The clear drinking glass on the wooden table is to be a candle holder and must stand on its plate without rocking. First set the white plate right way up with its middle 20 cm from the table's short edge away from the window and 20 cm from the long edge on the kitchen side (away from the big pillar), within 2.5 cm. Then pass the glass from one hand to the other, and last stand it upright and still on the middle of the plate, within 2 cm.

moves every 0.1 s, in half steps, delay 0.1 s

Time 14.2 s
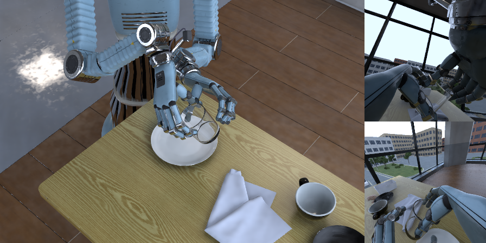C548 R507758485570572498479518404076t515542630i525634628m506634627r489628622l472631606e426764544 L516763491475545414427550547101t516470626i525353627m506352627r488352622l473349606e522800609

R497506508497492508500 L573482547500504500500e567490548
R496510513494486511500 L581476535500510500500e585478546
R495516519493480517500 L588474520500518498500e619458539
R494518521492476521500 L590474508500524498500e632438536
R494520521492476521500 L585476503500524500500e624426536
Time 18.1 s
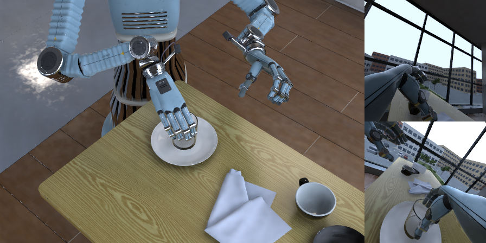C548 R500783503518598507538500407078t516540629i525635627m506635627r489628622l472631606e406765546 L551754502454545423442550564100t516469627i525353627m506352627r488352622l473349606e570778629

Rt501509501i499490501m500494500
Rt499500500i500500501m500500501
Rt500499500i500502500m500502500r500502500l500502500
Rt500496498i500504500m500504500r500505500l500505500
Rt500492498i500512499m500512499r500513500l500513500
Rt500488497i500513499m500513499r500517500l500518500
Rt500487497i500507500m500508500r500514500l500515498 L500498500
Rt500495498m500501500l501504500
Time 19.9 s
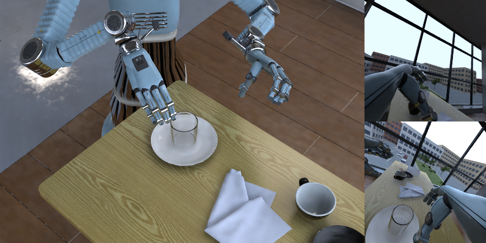C548 R483760502518598507538500407101t516530626i525648627m506648627r489649623l472651606e395753543 L551754502454545423442550564100t516469627i525353627m506352627r488352622l473349606e571778629

R470482499
R488492500
hold
R500500500
hold
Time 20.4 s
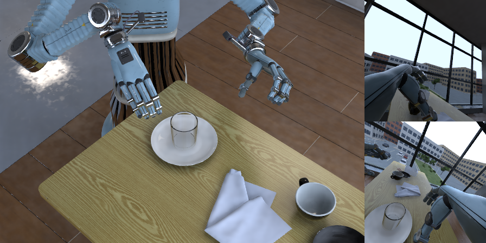C548 R476755502518598507538500407101t516530626i525648627m506648627r489649623l472651606e389749544 L551754502454545423442550564100t516469627i525353627m506352627r488352622l473349606e571777629

hold
hold
hold
hold
hold
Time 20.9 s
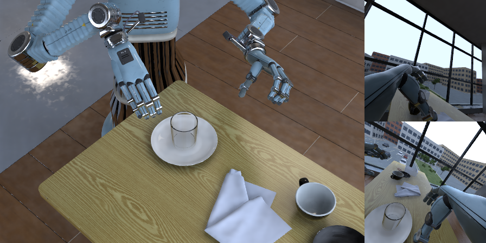C548 R476755502518598508538500407101t516530626i525648627m506648627r489649623l472651606e389749544 L551754502454545423442550564100t516469627i525353627m506352627r488352622l473349606e571777629

hold
hold
hold
hold
hold
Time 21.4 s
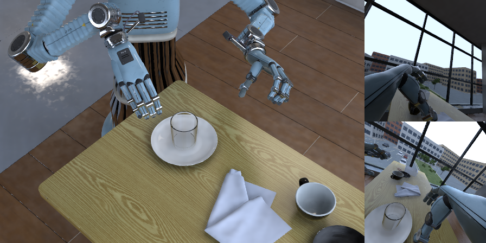C548 R476755502518598508538500407101t516530626i525648627m506648627r489649623l472651606e389749544 L551754502454545423442550564100t516469627i525353627m506352627r488352622l473349606e571777629

done
